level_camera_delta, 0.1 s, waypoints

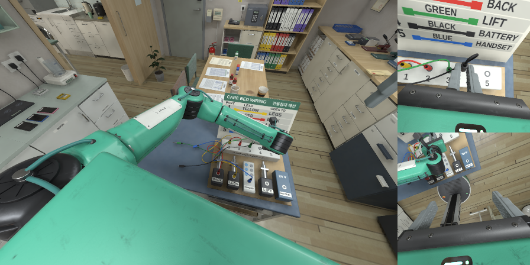R 379 157 173, 0 100 0, 91 0 -41, 110. L 334 579 402, 16 77 61, 96 1 -27, 13. Base. Head 24 52. Camera 745, 0 79 61, 100 0 0

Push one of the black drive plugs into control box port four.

R499500500500500500500 L526538498511494497487 B500500500 E499500
